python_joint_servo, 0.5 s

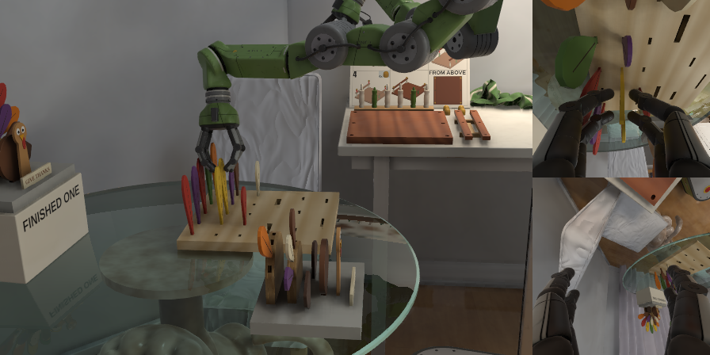R joints 44 14 70 37 102 -152 -96, 540 -440 330, 40 39 -83, -69 72 0, 126, tips 18 -74 147, 18 74 147, -18 74 147, -18 -74 147. L joints -9 43 32 12 24 -122 62, 631 182 139, -14 32 -94, -98 -21 7, 20, tips 19 18 147, 18 -18 147, -18 -18 146, -18 17 147. Torso joints 717. Base. Camera -36 1633 651, 34 -88 -32, -94 -35 -3
right.servo_j([0.763, 0.246, 1.225, 0.650, 1.773, -2.651, -1.672])
right.gripper.move(0.126)
right.move_thumb(0.018, -0.074, 0.147)
right.move_index(0.018, 0.074, 0.147)
right.move_middle(-0.018, 0.074, 0.147)
right.move_ring(-0.018, -0.074, 0.147)
left.servo_j([-0.163, 0.755, 0.566, 0.204, 0.425, -2.123, 1.078])
left.gripper.move(0.020)
left.move_thumb(0.019, 0.018, 0.147)
left.move_index(0.018, -0.018, 0.147)
left.move_middle(-0.018, -0.018, 0.146)
left.move_ring(-0.018, 0.017, 0.147)
torso.move(0.717)
base.move(0.000, 0.000, 0.000)

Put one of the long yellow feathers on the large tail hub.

left.servo_j([-0.164, 0.749, 0.568, 0.208, 0.421, -2.119, 1.068])
left.gripper.move(0.015)
left.move_thumb(0.019, 0.015, 0.147)
left.move_index(0.018, -0.014, 0.147)
left.move_middle(-0.018, -0.016, 0.146)
left.move_ring(-0.018, 0.014, 0.147)
